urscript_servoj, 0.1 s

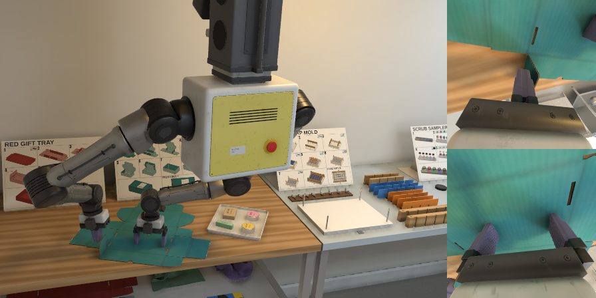R joints 29 -12 -79 61 27 -80 106, 328 169 15, 0 0 -100, -55 -83 0, 94. L joints 19 60 -58 101 60 -64 3, 346 363 64, -7 -11 -99, -55 -83 13, 0. Torso joints 748. Base. Camera -1192 662 985, 83 -43 -34, -44 -90 5
servoj([0.5059, -0.2059, -1.3754, 1.0653, 0.4640, -1.3911, 1.8556]) # right
rq_move(0) # right
servoj([0.3296, 1.0514, -1.0187, 1.7592, 1.0460, -1.1101, 0.0486]) # left
rq_move(255) # left
set_torso([0.748])
set_base([0.000, 0.000, 0.0000])

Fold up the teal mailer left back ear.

servoj([0.4992, -0.2109, -1.3791, 1.0355, 0.4597, -1.3613, 1.8508]) # right
servoj([0.3988, 0.9681, -1.0201, 1.6591, 1.0163, -1.1617, 0.0248]) # left
rq_move(254) # left
set_torso([0.747])
set_base([0.000, 0.000, -0.0001])
